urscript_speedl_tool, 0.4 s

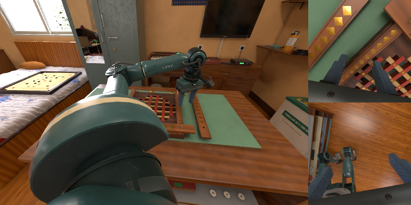R 427 89 -257, 0 100 0, 41 0 -91, 110. L 152 319 462, -2 100 3, -92 0 -40, 51. Base. Head 66 35. Camera 1230, 0 57 82, 100 0 0

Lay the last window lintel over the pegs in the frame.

speedl(in_tool([0.000, 0.000, 0.000, 0.00, 0.00, 0.00]), a=5) # right
rq_move(0) # right
speedl(in_tool([-0.027, -0.207, 0.049, 0.03, 0.07, 1.06]), a=5) # left
rq_move(137) # left
set_base([0.000, 0.000, 0.000])
set_head([0.00, 0.00])
